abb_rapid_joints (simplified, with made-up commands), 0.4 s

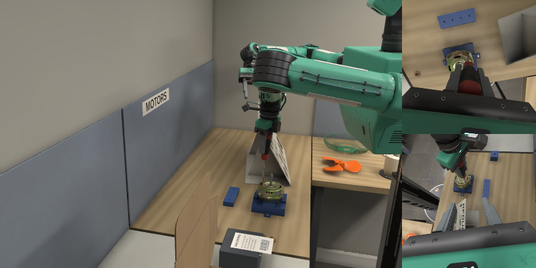R joints 85 86 -78 121 -51 72 -59, 434 -315 1214, 0 67 -74, 100 0 0, 50. L joints 102 -1 -110 107 -88 67 -112, 411 -125 1057, 5 -4 -100, -61 -79 0, 29. Torso joints 768. Base. Camera 660 1187 1563, -1 -95 -32, -100 1 0
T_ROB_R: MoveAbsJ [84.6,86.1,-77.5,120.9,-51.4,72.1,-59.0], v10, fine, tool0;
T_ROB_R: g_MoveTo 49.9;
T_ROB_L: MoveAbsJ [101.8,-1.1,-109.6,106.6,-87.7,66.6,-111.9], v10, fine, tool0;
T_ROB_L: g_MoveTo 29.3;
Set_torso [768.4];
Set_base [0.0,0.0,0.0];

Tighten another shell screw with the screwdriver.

T_ROB_R: MoveAbsJ [84.4,86.0,-77.6,121.0,-51.6,71.9,-59.1], v10, fine, tool0;
T_ROB_L: MoveAbsJ [103.3,-3.3,-110.7,105.2,-85.9,68.3,-59.0], v30, fine, tool0;
T_ROB_L: g_MoveTo 0.4;
Set_torso [769.9];
Set_base [0.0,-0.1,0.0];
